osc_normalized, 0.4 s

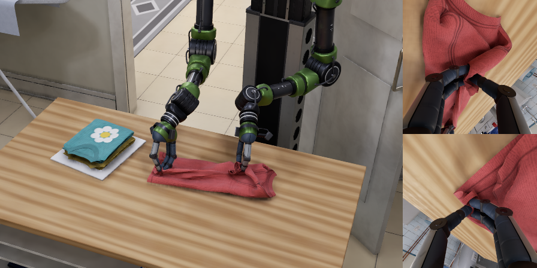R 622 -70 41, 47 15 -87, -84 37 -39, 0, tips 0 -4 146, 12 8 146, -12 8 146. L 496 174 55, 47 15 -87, 70 54 47, 0, tips 0 6 141, 12 -8 144, -12 -8 145. Base. Camera 1895 840 1293, -70 -41 -58, -52 86 1

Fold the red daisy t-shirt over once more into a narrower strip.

[0.000, -0.002, -0.003, 0.000, 0.000, 0.000, 0.99, 0.000, 0.000, 0.000, 0.000, 0.000, 0.000, 0.000, 0.000, 0.000, -0.002, -0.001, -0.006, 0.008, -0.007, -0.003, 1.00, 0.000, 0.000, 0.000, 0.000, 0.000, 0.000, 0.000, 0.000, 0.000, 0.000, 0.000, 0.000]
